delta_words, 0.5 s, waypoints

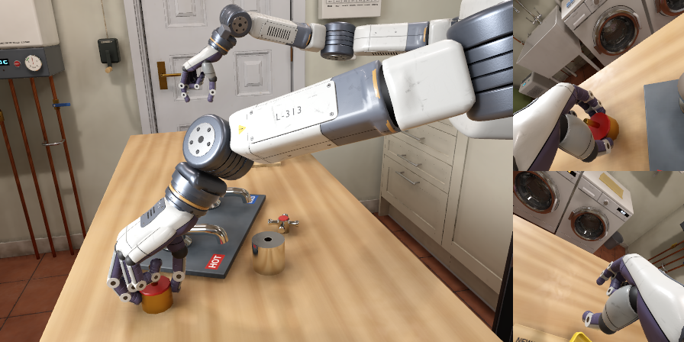R -165 186 1087, -3 100 -2, -100 -3 3, 30, tips 15 15 124, 15 78 125, 6 44 74, -10 40 66, -21 39 60. L -156 341 463, 0 100 0, 96 0 28, 36, tips 15 -19 124, 23 -70 125, 6 -71 125, -10 -40 65, -21 -39 59. Base. Camera 368, -1 35 94, 100 4 0

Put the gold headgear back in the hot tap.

R right 0t500500500i501500500m500500500r500500500l500500499 L up 14 away 2 ccw 2 close 16t501483496i499509498m500508498r500500494l501499495 B500500500
